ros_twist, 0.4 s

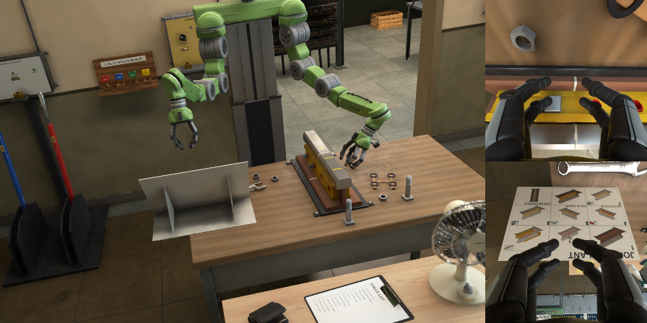R 596 -403 328, 31 1 -95, 0 100 1, 20, tips 18 -18 147, 18 18 147, -18 18 146, -18 -18 147. L 524 283 72, 1 -57 -82, 100 -1 1, 46, tips 19 31 147, 18 -31 147, -18 -31 147, -18 31 147. Base. Camera 2199 -358 1099, -87 9 -48, 17 98 -12

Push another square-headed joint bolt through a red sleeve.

right_twist: {linear: {x: 0.014, y: 0.013, z: -0.004}, angular: {x: -0.02, y: 0.00, z: 0.00}}
right_gripper: {position: 0.020}
right_thumb: {thumb_x: 0.000, thumb_y: 0.000, thumb_z: 0.000}
right_index: {index_x: 0.000, index_y: 0.000, index_z: 0.000}
right_middle: {middle_x: 0.000, middle_y: 0.000, middle_z: 0.000}
right_ring: {ring_x: 0.000, ring_y: 0.000, ring_z: 0.000}
left_twist: {linear: {x: 0.012, y: 0.009, z: -0.010}, angular: {x: -0.01, y: 0.01, z: 0.00}}
left_gripper: {position: 0.046}
left_thumb: {thumb_x: 0.000, thumb_y: 0.000, thumb_z: 0.000}
left_index: {index_x: 0.000, index_y: 0.000, index_z: 0.000}
left_middle: {middle_x: 0.000, middle_y: 0.000, middle_z: 0.000}
left_ring: {ring_x: 0.000, ring_y: 0.000, ring_z: 0.000}
cmd_vel: {linear: {x: 0.175, y: 0.116}, angular: {z: -0.003}}
